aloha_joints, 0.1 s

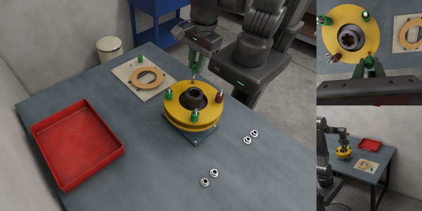R joints -10 18 102 0 59 11, 439 3 187, 0 0 -100, -1 -100 0, 23. Torso joints 493. Base. Camera 843 299 581, -41 -49 -77, -76 65 -1
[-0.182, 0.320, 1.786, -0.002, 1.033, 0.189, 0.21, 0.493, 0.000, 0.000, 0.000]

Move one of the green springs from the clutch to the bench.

[-0.249, 0.295, 1.751, -0.002, 1.097, 0.257, 0.15, 0.493, 0.000, 0.000, 0.000]
